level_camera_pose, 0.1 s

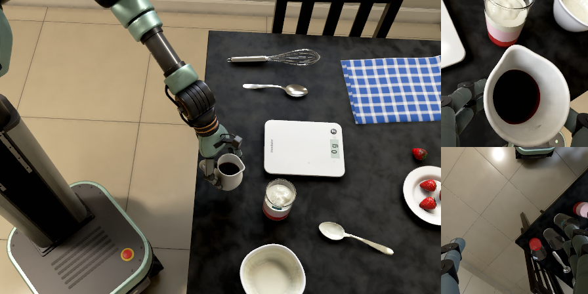R -252 779 -169, 0 100 0, 74 0 67, 126, tips 0 -75 146, 12 74 147, -12 74 147. L 23 1093 499, 32 87 -38, -52 -17 -84, 65, tips 0 42 146, 12 -40 147, -12 -40 147. Camera 1182, 0 89 46, 100 0 0
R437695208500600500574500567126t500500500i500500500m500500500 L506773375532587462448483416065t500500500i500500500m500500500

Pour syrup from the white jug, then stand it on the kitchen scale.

L508766370528591469465480408050t500475495i500520497m500521497
